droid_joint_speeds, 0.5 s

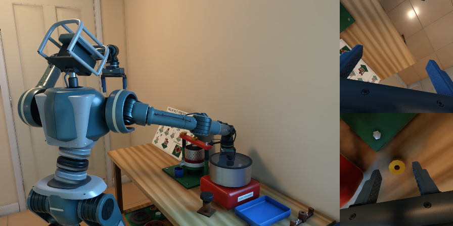R joints 52 71 -68 57 88 -72 57, 416 -612 49, 0 0 -100, 96 29 0, 54. L joints 129 12 -89 89 -52 99 -99, 352 -15 462, 0 0 -100, 0 100 0, 110. Torso joints 424. Base. Camera -901 -686 640, 94 27 -22, 27 -96 -2

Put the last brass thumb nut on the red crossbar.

[-0.07, -0.14, 0.00, -0.23, 0.01, 0.10, -0.14, 0.51, 0.00, 0.00, 0.00, 0.00, 0.00, 0.00, 0.00, 0.00, 0.000, 0.000, 0.000, 0.000]
